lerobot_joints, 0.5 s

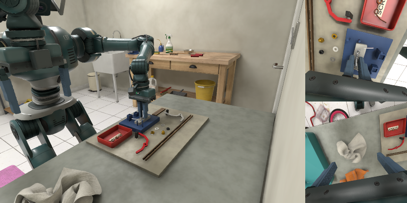R joints 116 48 -101 93 -73 97 -135, 476 -250 266, 0 0 -100, 0 100 0, 110. L joints 90 35 -102 98 -93 77 -27, 472 133 62, 3 -1 -100, -100 1 -3, 12. Torso joints 383. Base. Camera 922 -444 413, -53 77 -37, 83 56 -3
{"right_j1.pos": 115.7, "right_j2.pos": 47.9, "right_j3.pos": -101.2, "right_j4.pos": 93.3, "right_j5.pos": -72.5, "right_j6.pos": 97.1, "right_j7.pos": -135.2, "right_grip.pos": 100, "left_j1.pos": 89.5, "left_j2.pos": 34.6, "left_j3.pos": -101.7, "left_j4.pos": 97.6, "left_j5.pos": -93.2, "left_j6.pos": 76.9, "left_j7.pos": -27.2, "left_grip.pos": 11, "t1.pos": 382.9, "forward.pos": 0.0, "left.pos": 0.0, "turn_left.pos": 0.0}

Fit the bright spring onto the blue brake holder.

{"right_j1.pos": 115.7, "right_j2.pos": 47.8, "right_j3.pos": -101.2, "right_j4.pos": 93.2, "right_j5.pos": -72.5, "right_j6.pos": 97.1, "right_j7.pos": -135.2, "right_grip.pos": 100, "left_j1.pos": 88.9, "left_j2.pos": 34.4, "left_j3.pos": -101.9, "left_j4.pos": 97.3, "left_j5.pos": -93.7, "left_j6.pos": 76.3, "left_j7.pos": -27.3, "left_grip.pos": 6, "t1.pos": 382.9, "forward.pos": -0.2, "left.pos": 0.1, "turn_left.pos": 0.0}
